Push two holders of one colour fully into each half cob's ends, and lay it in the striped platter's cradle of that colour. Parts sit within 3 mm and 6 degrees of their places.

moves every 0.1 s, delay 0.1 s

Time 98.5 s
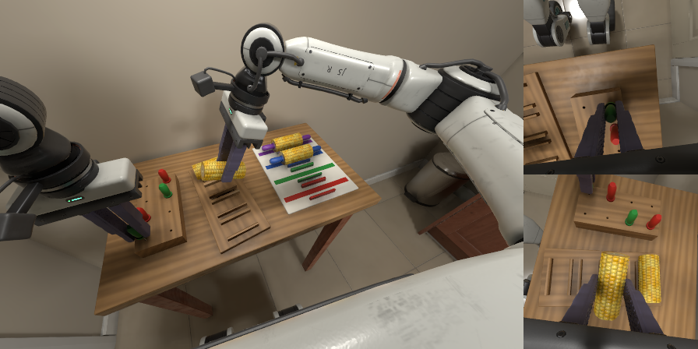C548 R477582325461591490463494593042e576535319 L436588290500600500407500464017e380502243 E484549

R520502489494505516500 L507451502500500494500e499490486
R520501488494504516500 L521460507501500493500e507488500
R521501489494504516500 L537473513501500493500e515487515
R521501489494504517500 L548486518500500493500e521489526
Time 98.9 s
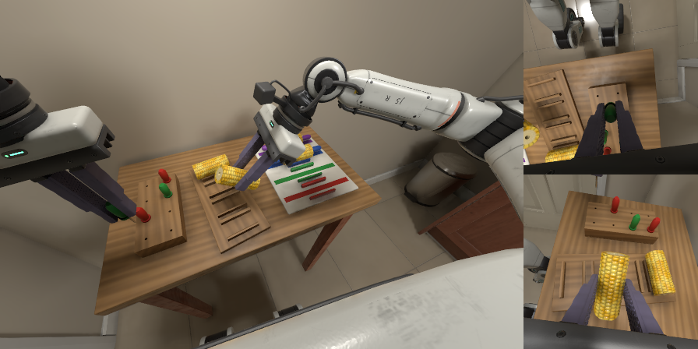C548 R486583319439578487472494596042e599543309 L441569291508600501407508463017e381497239 E484549

R521501489494505517500 L552495519500500492500e523493530
R521502489494505516500 L553498519501500492500e524495529
R521503489495504516500 L553499519502500492500e525497528
R518506491495504516500 L553499519502500492500e526499527
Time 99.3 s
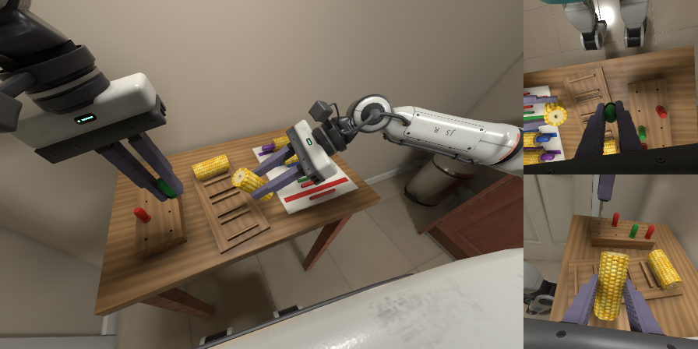C548 R496584314418556487481496598042e620548288 L466564300520598502409519464017e395492254 E484549

R515510493495504515500 L552499519502499492500e526501526
R510513495496503512500 L549500518501499492500e525503524
R506514498497503509500 L543501516501500493500e524504521
R503512499 L532505512501500495500e517504515
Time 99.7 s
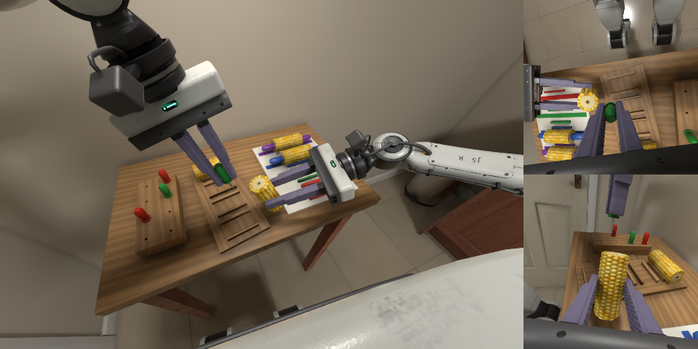C548 R501588311409539488487499599042e626548280 L485564307529596503411528464017e404493263 E484549

R502510499500500502500 L520507507501500497500
R500506499 L508506503
hold
L500500499
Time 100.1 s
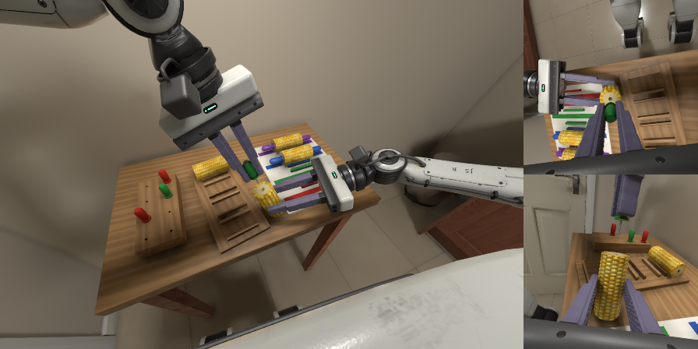C548 R502592311407534489489500599042e626550278 L495567310534594504413533464017e409494268 E484549

R500499500
L500501500
L502506500
L504512500
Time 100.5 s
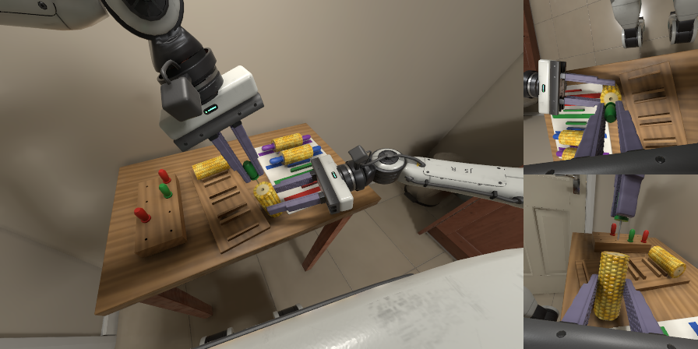C548 R502592311407534489488500599042e626550279 L495567310534594504413533464017e409494268 E484549

L506516500
L506517501
L506516501
L505515500
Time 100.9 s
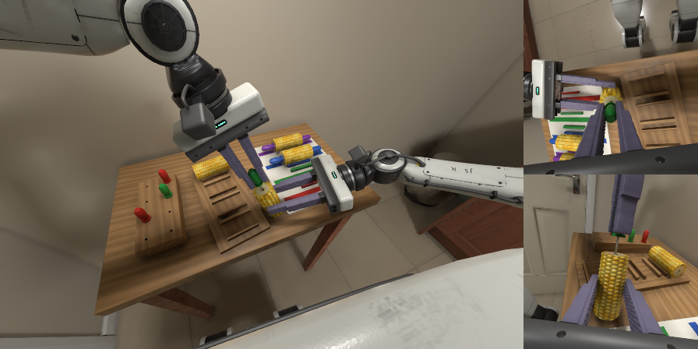C548 R502592311407534489488500599042e626550279 L498574310534594504413533464017e411497271 E484549

L505514500
L505514500
L505517500e506503504
L505518500
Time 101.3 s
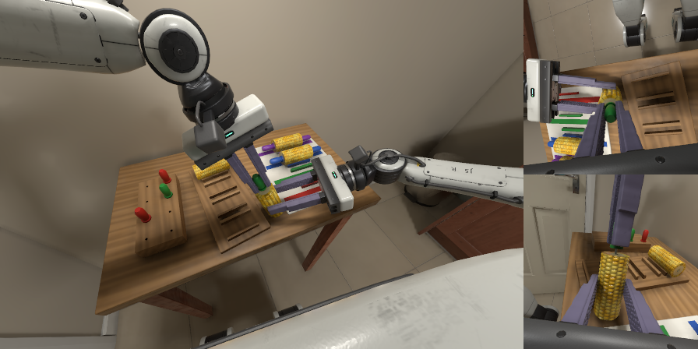C548 R503592312407534490489500599042e626550279 L499577311534594504413533464017e412498272 E484549

hold
hold
L500509499
L499505499
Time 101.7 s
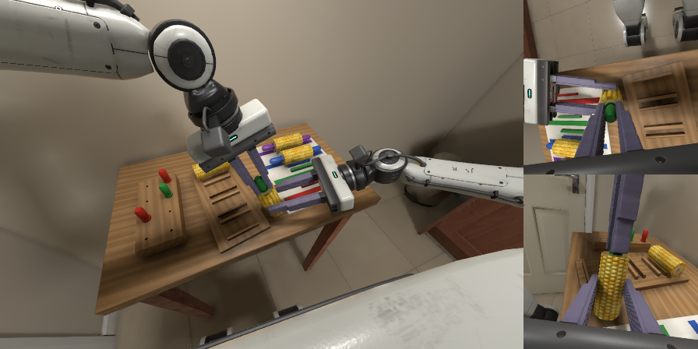C548 R503592312407535490489500599042e626549279 L500578311534594504413533464017e414498273 E484549

L498501499
L497498499
L498497499
hold
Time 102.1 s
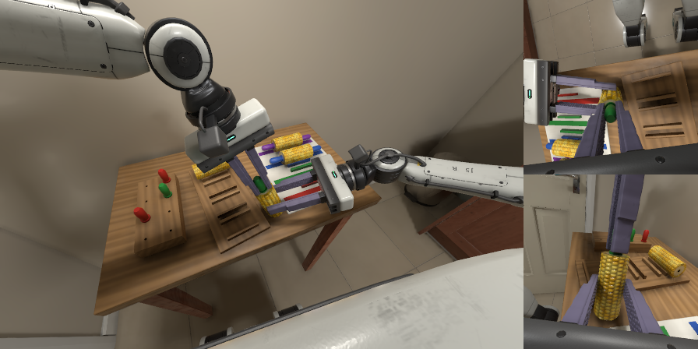C548 R502592311407534489488500599042e626550279 L499578311534594504413533464017e413498272 E484549

hold
L499499500
L499499500500500500517
hold
hold
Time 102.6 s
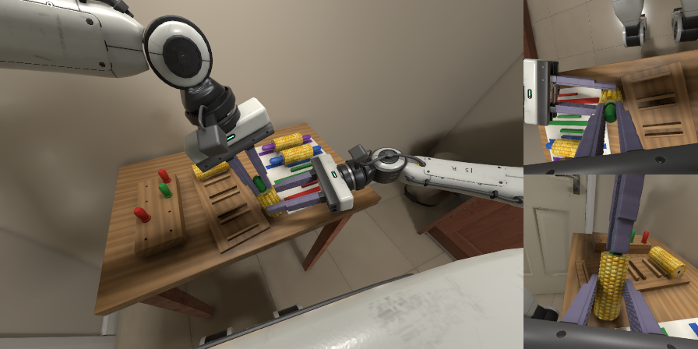C548 R502592311407534489488499599042e626550279 L499578311534594504413533464017e413498272 E484549

hold
L499499500
L498493500
L495485499
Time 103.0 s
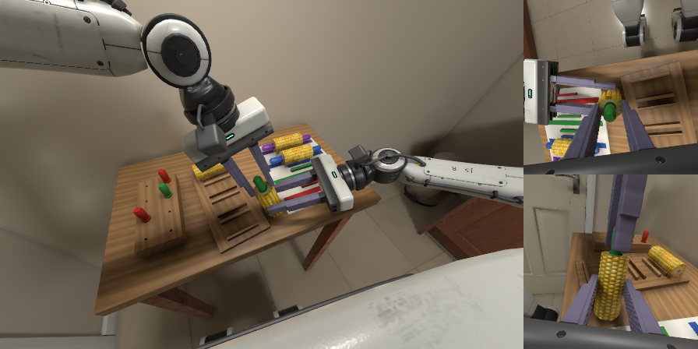C548 R502592311407534489488500599042e626550279 L499577311534594504413533464034e412498272 E484549

L490476499
L483471499500500502500
L470480502499500505500e490490487
L458494505499500508500e487495488
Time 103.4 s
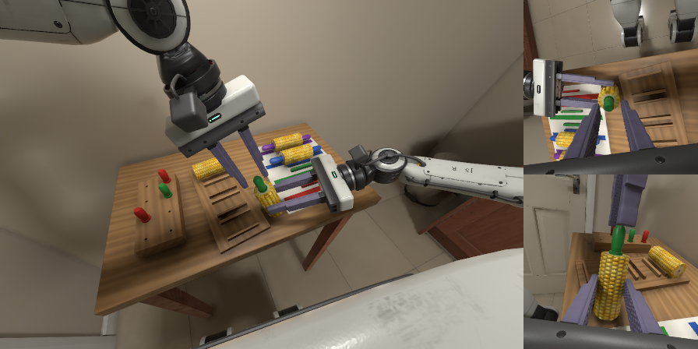C548 R502592311407534489488500599042e626550279 L493567310532595504412531464034e408494266 E484549

L451507507499500509500e485501491
L450514508498500509500e485504493
L451516508498500509500e487505494
R500499500 L451516508499500509500e487505494
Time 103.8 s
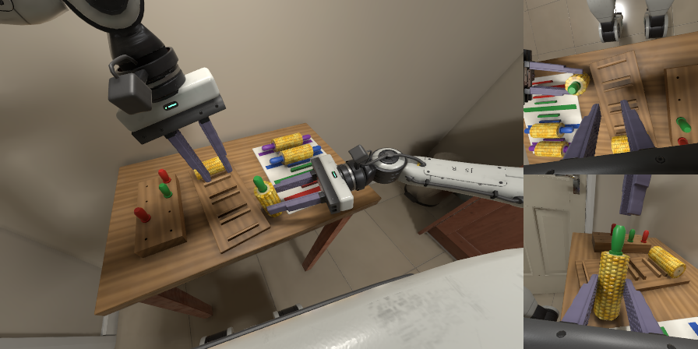C548 R502592311407534489488500599042e626550279 L475569313521598502409521463034e403495264 E484549

R499491500 L450516507499500509500e488505494
R498483500 L451516507499500509500e490505495
R492475499 L455514507499500509500e492505496
R486470498 L461512506500500508500e493504496
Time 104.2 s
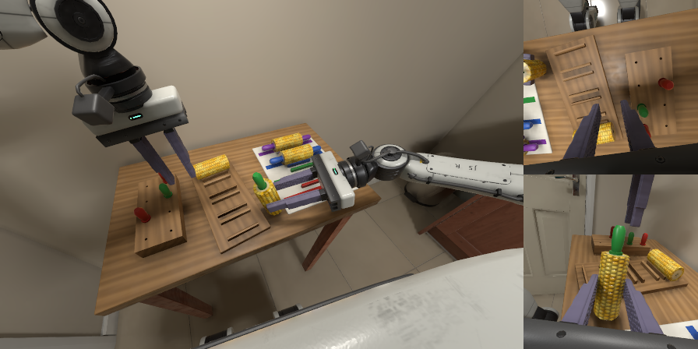C548 R502587311407534489489500599042e626548279 L450577317507600500407507463034e396498261 E484549

R484475498 L470509505500500505500e494503497
R486484498 L480506503500500503500
R492492498 L491503502
R497497499
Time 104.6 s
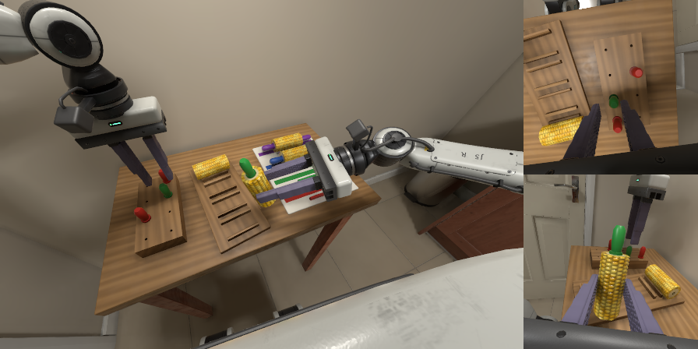C548 R496578310407535489488500599042e625548282 L439580318501600500407501463034e394499259 E484549

L500500500
hold
R500500500498501500500 L500501500
R500500500489504499500 L500508500
